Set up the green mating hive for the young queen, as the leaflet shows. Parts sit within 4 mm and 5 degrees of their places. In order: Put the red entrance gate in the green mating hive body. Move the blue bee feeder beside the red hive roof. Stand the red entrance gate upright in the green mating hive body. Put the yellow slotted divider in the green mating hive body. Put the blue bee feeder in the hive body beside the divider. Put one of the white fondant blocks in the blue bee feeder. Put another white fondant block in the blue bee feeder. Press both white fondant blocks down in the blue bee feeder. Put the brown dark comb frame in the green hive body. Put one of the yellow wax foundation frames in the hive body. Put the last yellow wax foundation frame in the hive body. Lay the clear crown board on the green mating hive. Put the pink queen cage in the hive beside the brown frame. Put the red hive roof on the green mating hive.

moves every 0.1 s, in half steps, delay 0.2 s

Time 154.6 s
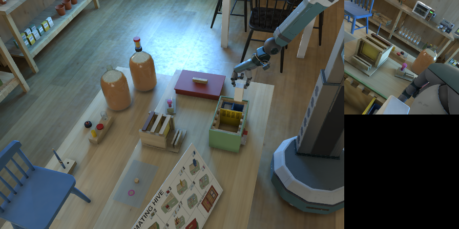C548 R560754519492597477406500533022t514520625i514571625m506544563e649636523

hold
hold
R500514487499498502500
R498530471497498501500
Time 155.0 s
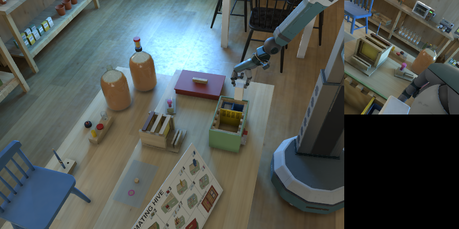C548 R560754519492597477406500534022t514520625i514571625m506544563e649636523

R500534476
R500526491
R501514498
hold
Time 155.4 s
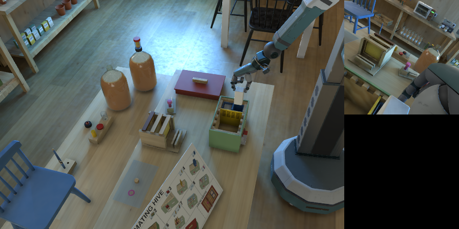C548 R559758515492597476406500533022t514520625i515571625m506544563e646638522

hold
hold
hold
hold
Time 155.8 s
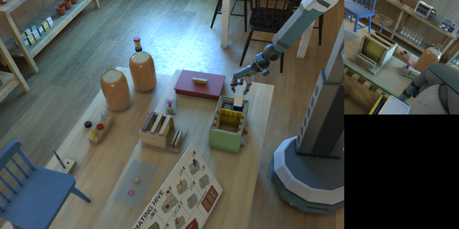C548 R559760515492597476405500533022t514520625i514571625m506544563e645639522

hold
hold
hold
R500502500499500502500
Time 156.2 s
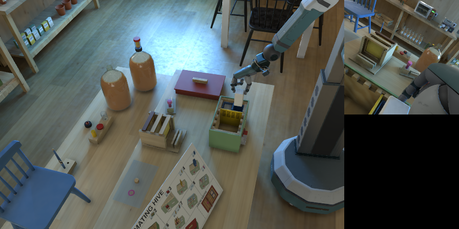C548 R560760515492597476405500533022t514520625i514571625m506544563e645639522

R501508498499502502500
R503512499497502501500
R500512500
R500512500
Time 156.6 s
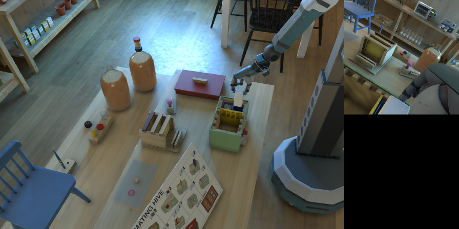C548 R560761515491596475406500533022t514520625i514571625m506544563e644640522

R500512500
R502516501
R502518501
R500518500
